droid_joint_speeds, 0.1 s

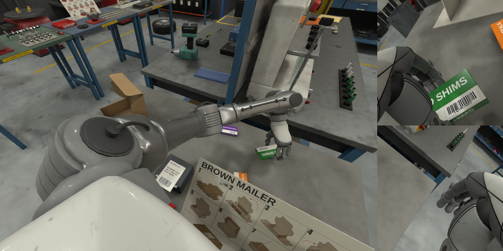R joints 86 95 -98 136 59 -40 53, 551 -319 305, 0 0 -100, 93 38 0, 79, tips 11 3 134, 25 98 135, 6 99 135, -11 100 131. L joints 53 22 -33 59 84 -95 -88, 673 129 66, -1 -2 -100, 50 87 -2, 52, tips 13 -15 134, 25 -84 136, 7 -84 135, -11 -84 132. Torso joints 801. Base. Head 48 47. Camera 110 58 700, 45 51 -73, 74 -67 0

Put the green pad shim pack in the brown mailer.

[0.00, -0.01, 0.00, 0.00, 0.00, 0.00, 0.00, 0.24, 0.000, 0.000, 0.000, 0.000, 0.000, 0.000, 0.000, 0.000, 0.000, 0.000, 0.000, 0.000, -0.09, 0.27, 0.21, 0.67, 0.15, -0.20, 0.53, 0.64, 0.000, 0.000, 0.000, 0.000, 0.000, 0.000, 0.000, 0.000, 0.000, 0.000, 0.000, 0.000, 0.000, 0.000, 0.000, 0.00, 0.00, 0.00]
